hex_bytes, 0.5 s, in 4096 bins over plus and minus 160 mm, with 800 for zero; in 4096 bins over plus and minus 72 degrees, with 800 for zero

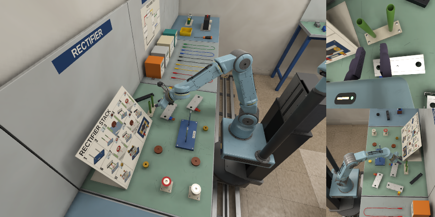R -42 697 721, -66 68 30, 41 0 91, 32. Base. Camera 1684, -2 73 69, 100 3 0

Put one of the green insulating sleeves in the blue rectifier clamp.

81973E9DC8008008008E4800800800
